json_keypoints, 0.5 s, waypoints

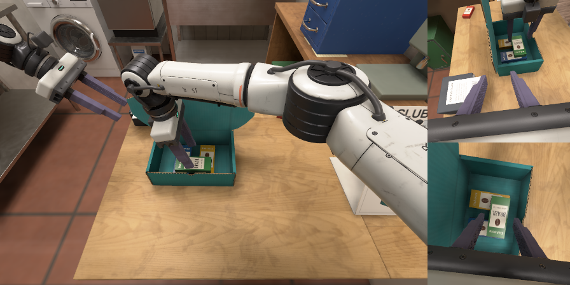R 467 69 91, 0 -24 -97, -100 2 0, 65. L 565 271 174, -1 -71 -71, -100 2 0, 52. Base. Head 0 52. Camera 145 0 549, 62 0 -78, 0 -100 0
{"right": {"points": [467.0, 98.6, 207.6, 508.9, 68.5, 91.3, 424.4, 70.4, 91.1]}, "left": {"points": [566.3, 356.0, 259.0, 528.4, 271.9, 174.1, 600.8, 270.5, 174.0]}, "base": [0.0, 0.0, 0.000], "head": [0.001, 0.902]}

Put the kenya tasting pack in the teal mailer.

{"right": {"points": [436.9, -0.5, 241.9, 516.4, -18.3, 126.8, 371.7, -49.1, 126.7]}, "left": {"points": [566.4, 355.7, 258.9, 528.5, 271.7, 174.0, 600.9, 270.4, 173.9]}, "base": [0.1, -0.1, 0.000]}
